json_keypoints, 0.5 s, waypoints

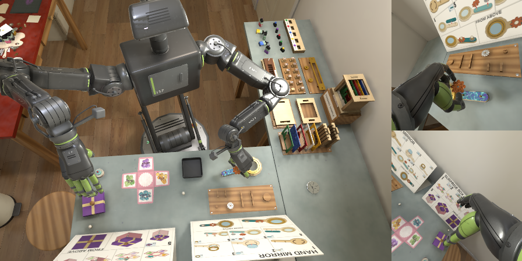R 410 -338 1221, -1 1 -100, 100 -5 -1, 96, tips 15 -12 123, 21 106 124, 4 106 125, -13 107 122, -28 104 102. L 492 161 868, 0 1 -100, -93 -36 -1, 21, tips 17 -22 107, 17 -71 108, 6 -45 63, -10 -43 56, -22 -42 51. Base. Camera 711 -146 1940, -40 17 -90, 38 92 1
{"right": {"points": [411.3, -338.9, 1341.0, 352.3, -334.9, 1221.6, 468.1, -341.1, 1220.5], "thumb": [15.0, -12.0, 123.1], "index": [21.1, 105.6, 124.2], "middle": [4.0, 106.3, 125.3], "ring": [-12.5, 106.7, 121.6], "little": [-28.1, 104.4, 102.2]}, "left": {"points": [491.6, 160.3, 988.4, 473.0, 153.8, 868.3, 511.4, 168.4, 868.6], "thumb": [16.9, -21.8, 106.7], "index": [17.3, -70.6, 108.0], "middle": [6.2, -44.9, 62.9], "ring": [-10.1, -43.1, 55.9], "little": [-21.9, -42.2, 50.7]}, "base": [0.0, 0.0, 0.000]}

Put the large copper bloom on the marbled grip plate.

{"right": {"points": [412.0, -338.7, 1340.7, 353.1, -334.8, 1221.2, 468.9, -341.1, 1220.3]}, "left": {"points": [480.8, 175.9, 945.6, 468.1, 173.4, 825.6, 493.0, 180.3, 825.6], "thumb": [16.6, -25.5, 105.2], "index": [18.1, -64.8, 106.0], "ring": [-10.4, -42.5, 56.2], "little": [-21.4, -41.7, 51.0]}, "base": [0.0, -0.1, 0.000]}
